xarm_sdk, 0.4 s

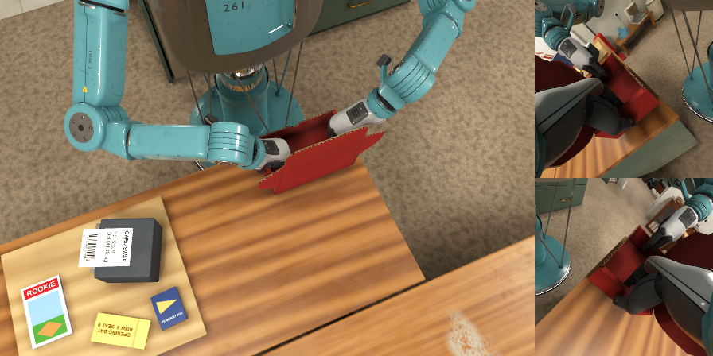R 428 -84 49, 0 -14 -99, -1 99 -14, 0, tips 16 36 123, 16 55 124, 7 45 63. L 425 103 50, 0 3 -100, 1 100 3, 0, tips 17 -36 124, 17 -55 124, 7 -45 62. Base. Camera 774 -215 930, -34 13 -93, 37 93 -1
right.set_servo_cartesian([427.8, -83.5, 48.7, -172.0, 0.1, -179.2])
right.set_gripper_position(0)
right.move_thumb(15.8, 36.1, 123.4)
right.move_index(16.4, 55.5, 123.6)
right.move_middle(6.7, 45.0, 62.5)
left.set_servo_cartesian([424.7, 103.4, 49.5, 178.2, 0.1, 179.4])
left.set_gripper_position(0)
left.move_thumb(17.1, -35.6, 124.0)
left.move_index(17.1, -55.2, 124.3)
left.move_middle(6.6, -45.1, 62.5)
base.move(0.0, 0.0, 0.0)

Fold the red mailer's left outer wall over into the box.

right.set_servo_cartesian([429.0, -85.2, 48.4, -172.1, 0.1, -179.2])
right.move_thumb(17.3, 50.0, 118.4)
right.move_index(17.6, 48.1, 121.0)
right.move_middle(6.6, 44.7, 62.4)
left.set_servo_cartesian([425.4, 101.2, 49.3, 177.9, 0.0, 179.4])
left.move_thumb(17.0, -46.6, 120.6)
left.move_index(17.9, -46.9, 121.3)
left.move_middle(6.5, -44.7, 62.8)
base.move(40.9, -86.2, -0.2)
